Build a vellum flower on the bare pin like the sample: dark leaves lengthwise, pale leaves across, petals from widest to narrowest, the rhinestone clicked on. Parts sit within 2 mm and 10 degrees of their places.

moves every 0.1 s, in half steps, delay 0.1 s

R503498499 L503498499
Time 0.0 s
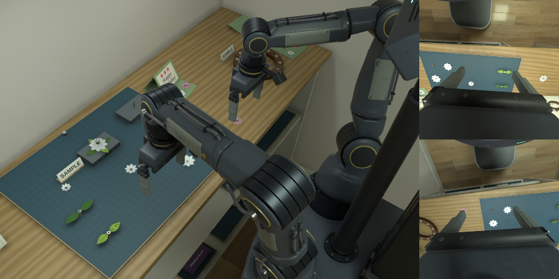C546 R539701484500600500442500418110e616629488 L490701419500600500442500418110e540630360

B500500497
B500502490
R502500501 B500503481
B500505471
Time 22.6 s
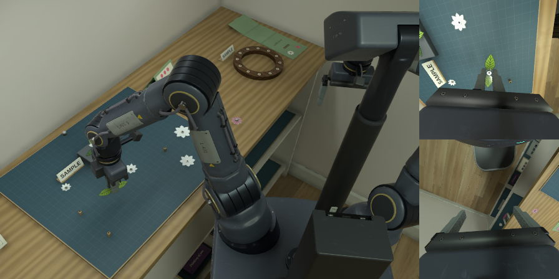C546 R608701493500600500400500505110e653629430 L453743445500600499555500417014e503630420

L501498612502542501500
L499498611500540500500
L500498609500540500500
L500500609502540501500
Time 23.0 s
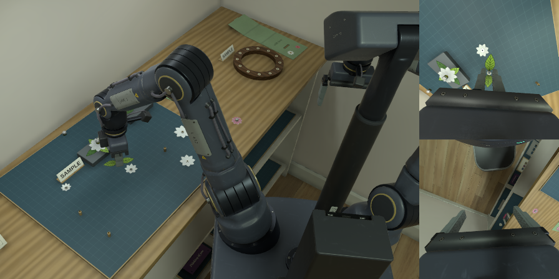C546 R608701493500600500400500505110e653629430 L453743466500600499531499405014e500632429

L500500609502542501500
L500498608500540500500
L500498608500540500500e493528573
L500498609502540501500
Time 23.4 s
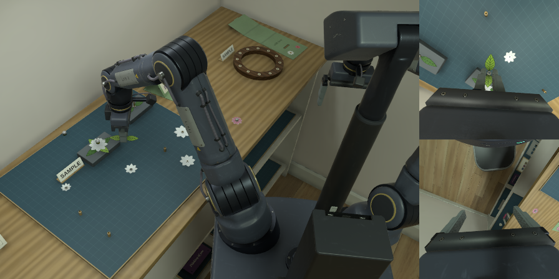C546 R608701493500600500400500505110e653629430 L453743493500600499497499400014e496638448

L498498607502540501500
L500498608502546501500
L500500608502554501500
L500500584500550500500
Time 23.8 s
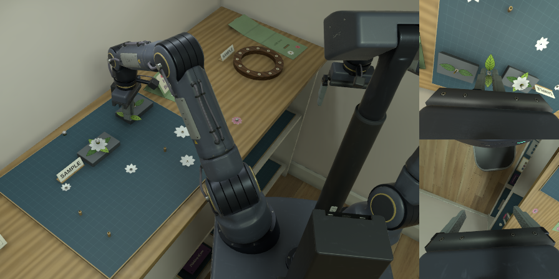C546 R608701493500600500400500505110e653629430 L453743517500600500463500407014e494646462

L500502565500542500500
L500502551502526501500
L501502547
L500504544
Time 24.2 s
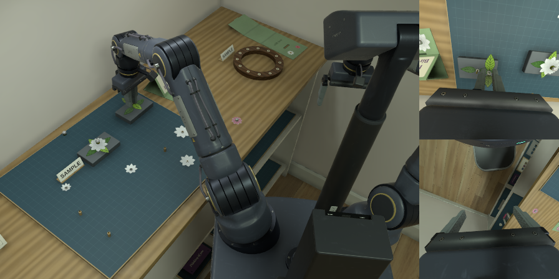C546 R608701493500600500400500505110e653629430 L453744529500600500445500417014e493653470

L501510540
L501516530
L502520520
L501512509
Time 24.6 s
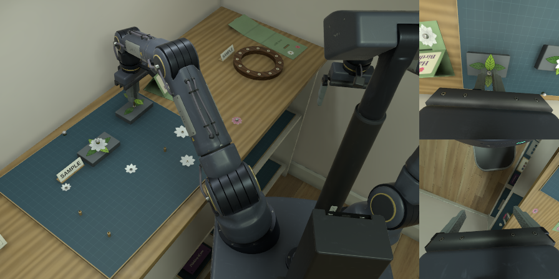C546 R608701493500600500400500505110e653629430 L453748537500600500445500417014e493659475

hold
hold
L501498498
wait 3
L501500496
L501504496500498500500
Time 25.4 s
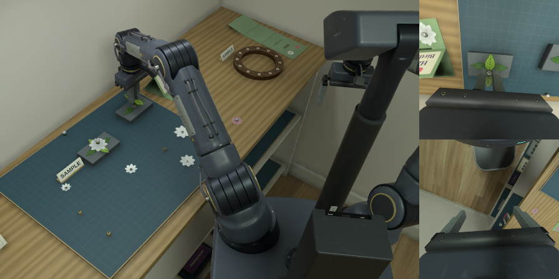C546 R608701493500600500400500505110e653629430 L453749537500600500445500417014e492660476

L503508497
L503510499
L503508499
L501508498
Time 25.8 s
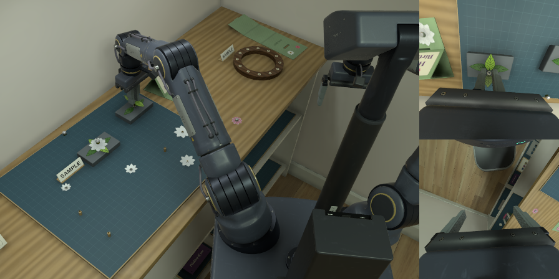C546 R608701493500600500400500505110e653629430 L453751537500600500446500416014e492660476

L501510496
L503510499
L503510499
L501508498
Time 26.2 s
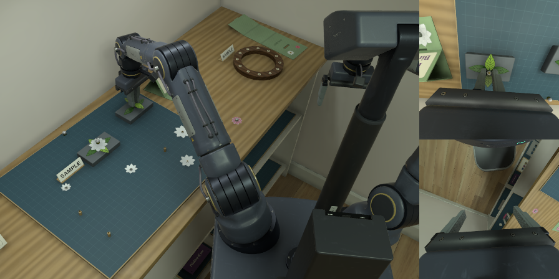C546 R608701493500600500400500505110e653629430 L453753537500600500446500416014e492661477

L501508498
L501508498
L503506499500500500510
L503502499
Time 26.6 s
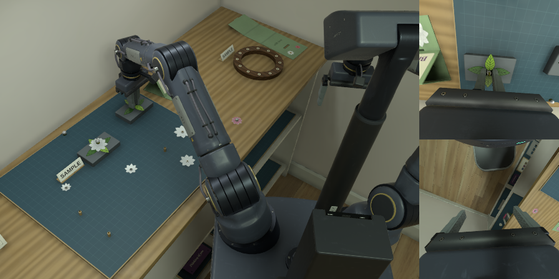C546 R608701493500600500400500505110e653629430 L453755537500600500446500416014e492662478

hold
hold
hold
hold
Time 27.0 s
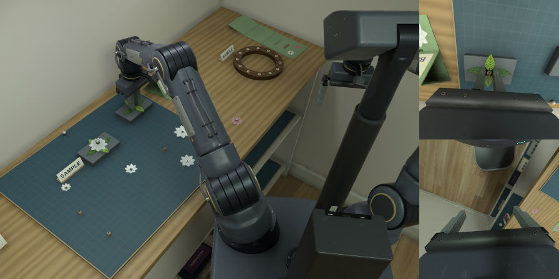C546 R608701493500600500400500505110e653629430 L453756537500600500446500416023e492662478

hold
hold
L501480496
L506460496500500500539
L526450485
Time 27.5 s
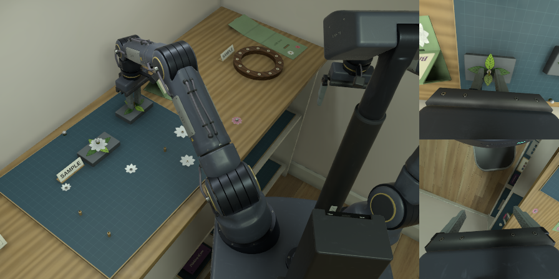C546 R608701493500600500400500505110e653629430 L453752537500600500446500416024e492660476

L549452472500502500500
L568460461500514500500
L578476454500528500500
L588488449500534500500
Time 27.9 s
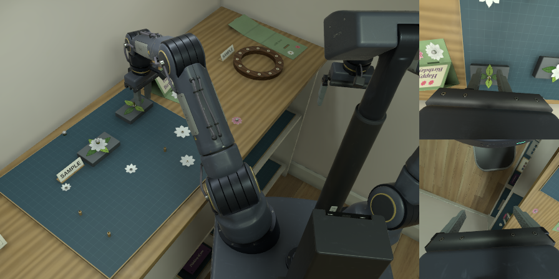C546 R608701493500600500400500505110e653629430 L464745531500600500440500420041e496652470

L592496446500532500500
L591500448500532500500
L583504452500532500500
L570508460498526499500
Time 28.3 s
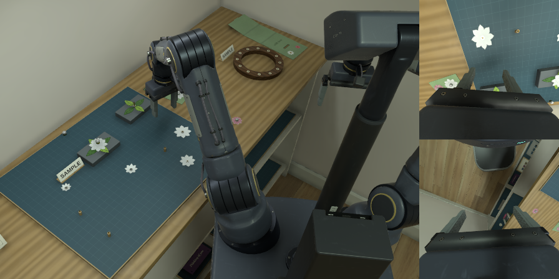C546 R608701493500600500400500505110e653629430 L485744518499600501420500440063e502639457

L552512469498516499500
L542520474
L537526478
L524532485
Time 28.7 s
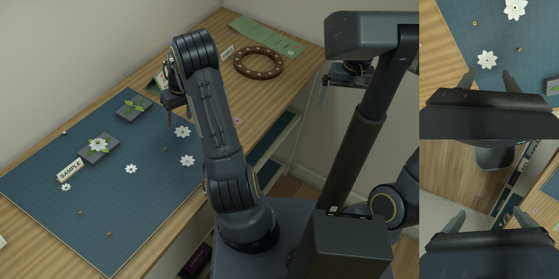C546 R608701493500600500400500505110e653629430 L494749513499600500416500446063e504638455

L513532492
L504520495
hold
hold
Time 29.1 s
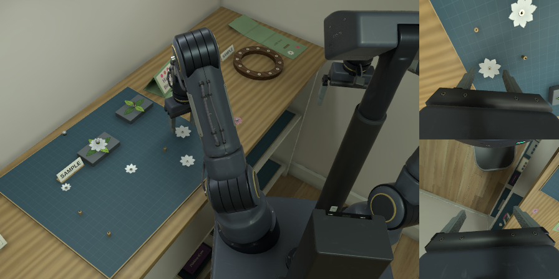C546 R608701493500600500400500505110e653629430 L496753512500600500416500445063e505639457

hold
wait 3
L501508498
L501518498
L501520498
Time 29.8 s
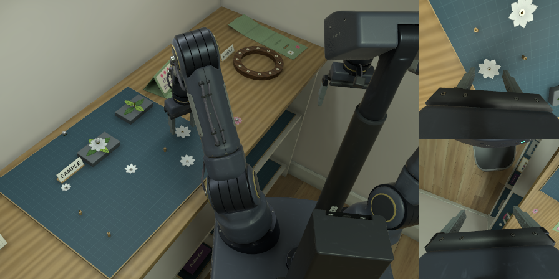C546 R608701493500600500400500505110e653629430 L496755512500600500416500445063e504639459

L503516497
L503510497
L501502498
hold
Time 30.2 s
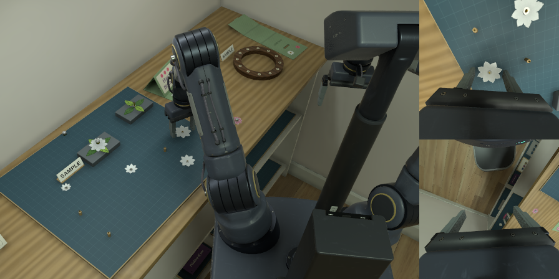C546 R608701493500600500400500505110e653629430 L496758512500600500416500445063e504640460

L501498498500500500488
hold
hold
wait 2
L500498500502500501497
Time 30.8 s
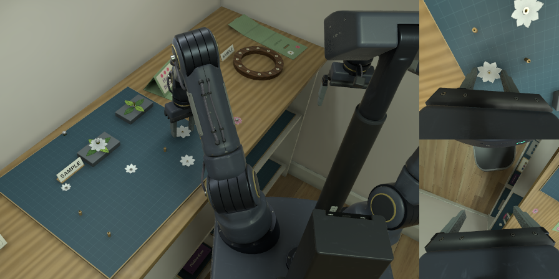C546 R608701493500600500400500505110e653629430 L496758512500600500416500445052e504640460

hold
L501498498
hold
hold
L501480498
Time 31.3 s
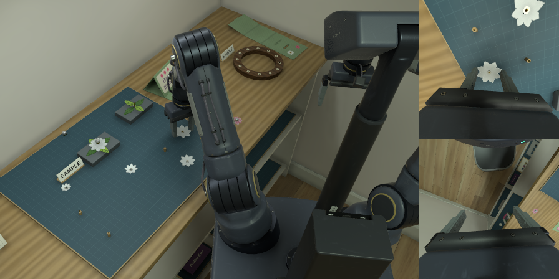C546 R608701493500600500400500505110e653629430 L496758512499600500416500445052e504640460

L496460501
L482448509
L467448517
L451458526
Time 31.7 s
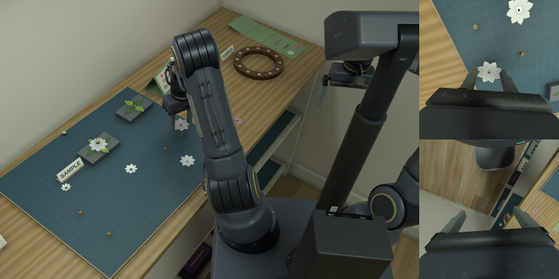C546 R608701493500600500400500505110e653629430 L492748514499600500416500445052e504638456

L436468536
L422482544498498499500
L412490551
L409496552500498500500
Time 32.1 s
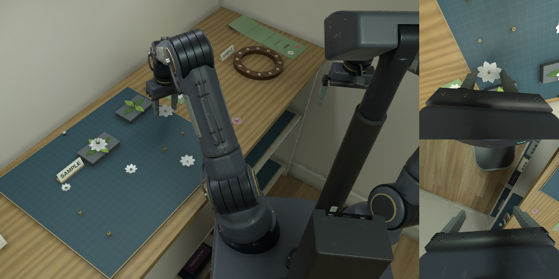C546 R608701493500600500400500505110e653629430 L476744524500600499417500445052e500643462

L410500548
L423502542502498501500
L438504534
L451506528
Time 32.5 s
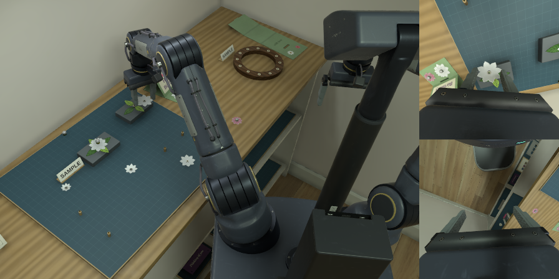C546 R608701493500600500400500505110e653629430 L459745533500600500417500444052e494653471

L461508521
L472514514
L482520509
L495514503
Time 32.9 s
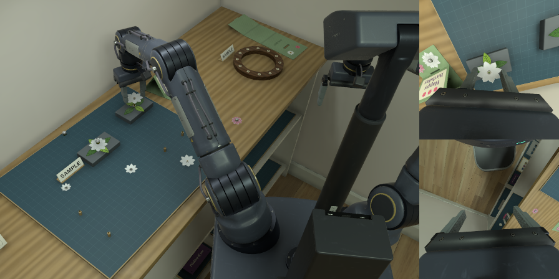C546 R608701493500600500400500505110e653629430 L453747537500600500417500444052e491659474

hold
hold
hold
hold
hold
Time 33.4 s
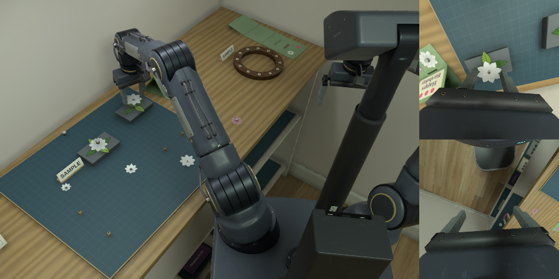C546 R608701493500600500400500505110e653629430 L453749537500600500417500444052e491660475

hold
L503500499
L503502499
L503506497
L503508497
L501506498
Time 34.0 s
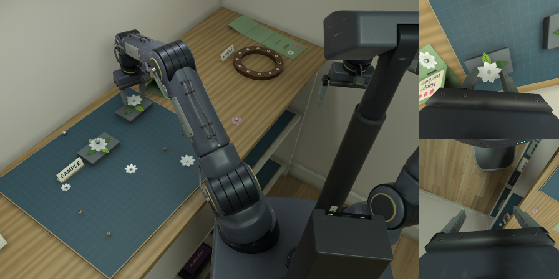C546 R608701493500600500400500505110e653629430 L453750537500600500417500444052e491660475

L501506498
L501506498
L503508499
L503508499
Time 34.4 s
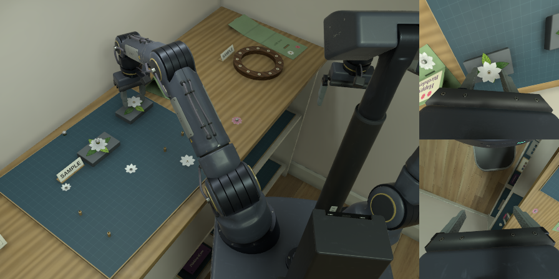C546 R608701493500600500400500505110e653629430 L453752537500600500417500444052e490661476

L503508499
L501508498
L501508498
L503506499500500500511
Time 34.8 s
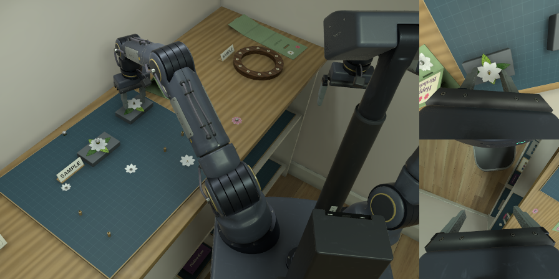C546 R608701493500600500400500505110e653629430 L453754537500600500417500444052e490662476

hold
hold
L501496498
hold
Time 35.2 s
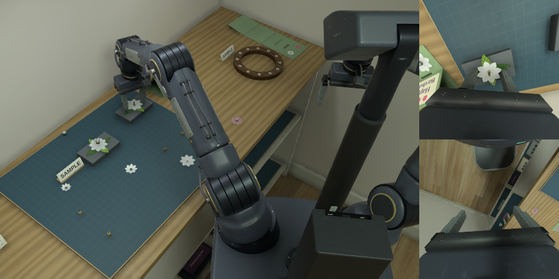C546 R608701493500600500400500505110e653629430 L453755537500600500417500444063e490662476

hold
hold
hold
L503480497
L506460494
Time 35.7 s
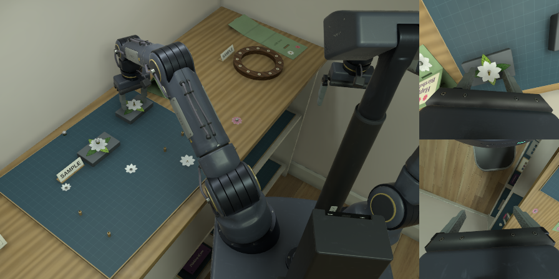C546 R608701493500600500400500505110e653629430 L453754537500600500417500444063e490662476

L523452476
L541456452500498500492
L557466435500500500500
L564478426
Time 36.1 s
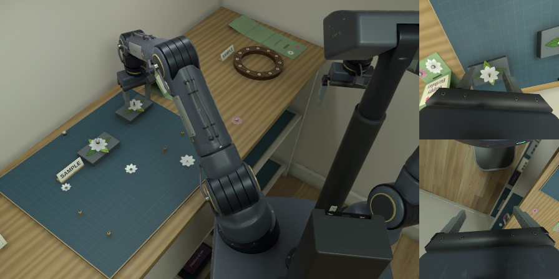C546 R608701493500600500400500505110e653629430 L460745528500600500418500443055e494650467

L570490422
L573494419
L574496417
L574498417
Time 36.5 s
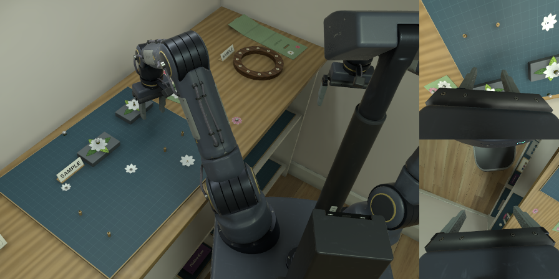C546 R608701493500600500400500505110e653629430 L475743511500600500417500444055e499638452

L572500416500502500500
L573500419
L570502422
L561506430
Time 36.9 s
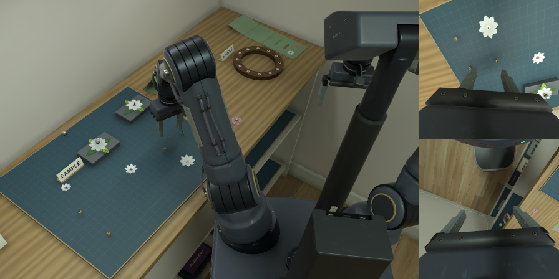C546 R608701493500600500400500505110e653629430 L490744495499600501417500444055e502632437

L552512439
L540514454
L534518461
L530524466
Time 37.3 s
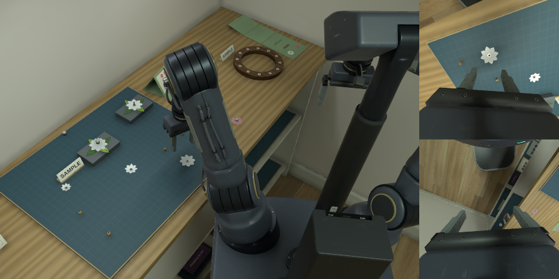C546 R608701493500600500400500505110e653629430 L499747484500600501417500444055e503631430

L520530477
L511532487
L504520495
hold
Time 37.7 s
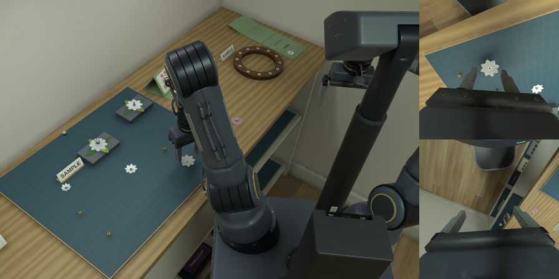C546 R608701493500600500400500505110e653629430 L502753481500600500417500444055e503631434

hold
hold
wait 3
L499508496
L500518494
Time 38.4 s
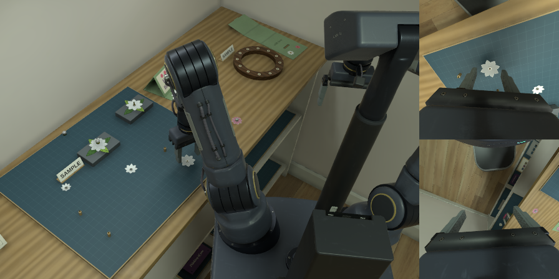C546 R608701493500600500400500505110e653629430 L502753481500600500417500444055e503631435

L500520494
L499516496
L501508498
hold
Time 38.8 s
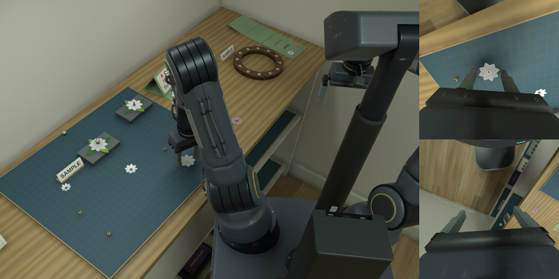C546 R608701493500600500400500505110e653629430 L502757480500600500417500444055e503632438

hold
L501498498500500500487
hold
hold
hold
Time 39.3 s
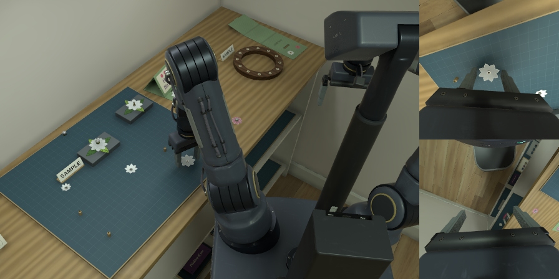C546 R608701493500600500400500505110e653629430 L502757480500600500417500444045e503632438

hold
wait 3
L500482500
L497464501
L487452513500500500497
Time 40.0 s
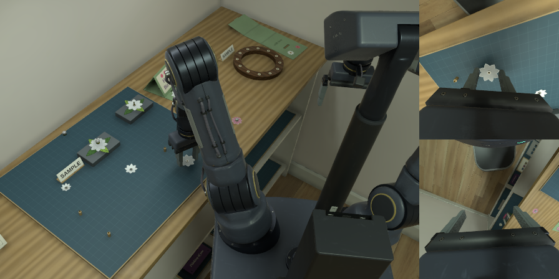C546 R608701493500600500400500505110e653629430 L502755480500600500417500444044e503631435

L477452524
L467460537500502500500
L460470546500506500500
L450480557500512500500
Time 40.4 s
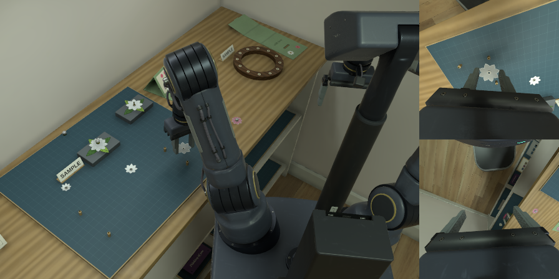C546 R608701493500600500400500505110e653629430 L496746487500600500416500445044e503631433

L440484567500520500500
L436492572500520500500
L434496573502518501500
L433498575502516501500
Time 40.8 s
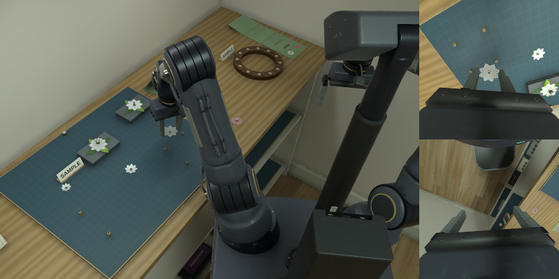C546 R608701493500600500400500505110e653629430 L484744501500600500410500456044e501635446

L431498574501516503500
L433498575499516502500
L436500574500516500500
L437502570502520501500
